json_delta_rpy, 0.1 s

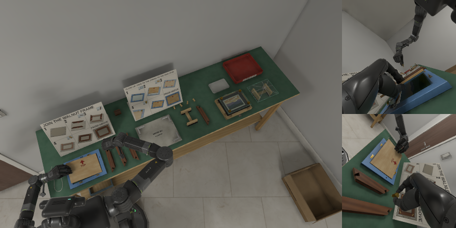R 430 -235 133, 30 -5 -95, 18 98 0, 4, tips 15 33 124, 16 58 126, 6 45 63, -10 43 56, -22 42 51. L 404 72 59, -4 -85 -52, 3 52 -85, 1, tips 15 -31 124, 22 -46 124, 7 -47 123, -12 -46 120, -27 -49 109. Base. Camera -244 -359 1709, 41 -21 -89, -43 -90 1

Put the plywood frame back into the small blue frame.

{"right": {"grip": 0.00}, "left": {"position": {"x": 0.0, "y": 0.2, "z": -0.5}, "rotation": {"roll": 0.4, "pitch": 0.1, "yaw": 0.0}, "grip": 0.00}}
